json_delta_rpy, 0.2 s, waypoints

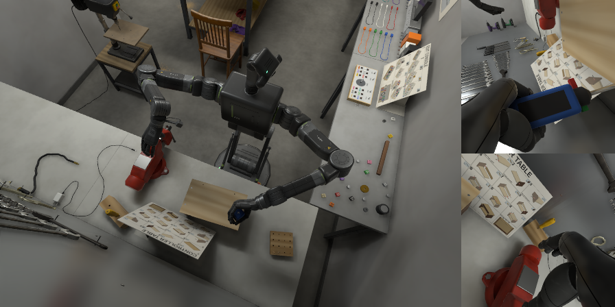R 400 -329 333, 0 -17 -99, 100 0 0, 96, tips 15 -12 123, 21 105 124, 4 106 125, -13 107 121, -28 104 102. L 573 168 312, 88 -10 -46, 10 99 -2, 3, tips 11 -35 122, 21 -60 123, 5 -46 122, -13 -55 120, -28 -55 109. Base. Camera 710 220 1380, -37 -17 -91, -41 91 -1

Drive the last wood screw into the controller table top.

{"right": {"position": {"x": 0.9, "y": 0.3, "z": -0.2}, "thumb": {"thumb_x": 0.3, "thumb_y": -0.3, "thumb_z": 0.5}, "index": {"index_x": 0.1, "index_y": 0.1, "index_z": 0.0}, "middle": {"middle_x": 0.1, "middle_y": 0.2, "middle_z": 0.0}, "ring": {"ring_x": 0.1, "ring_y": -0.4, "ring_z": 0.3}, "little": {"little_x": -0.1, "little_y": 1.1, "little_z": -0.3}}, "left": {"position": {"x": -1.4, "y": 0.2, "z": -15.3}, "rotation": {"roll": 0.4, "pitch": 0.7, "yaw": -0.5}, "grip": 0.00, "thumb": {"thumb_x": 8.0, "thumb_y": -33.9, "thumb_z": -17.0}, "index": {"index_x": -0.5, "index_y": 16.0, "index_z": -5.8}, "middle": {"middle_x": -0.2, "middle_y": 4.1, "middle_z": -2.0}, "ring": {"ring_x": 0.3, "ring_y": 2.4, "ring_z": -0.7}, "little": {"little_x": 0.1, "little_y": 0.0, "little_z": 0.0}}, "base": {"forward": -0.2, "left": 0.1, "turn_left": 0.0}}
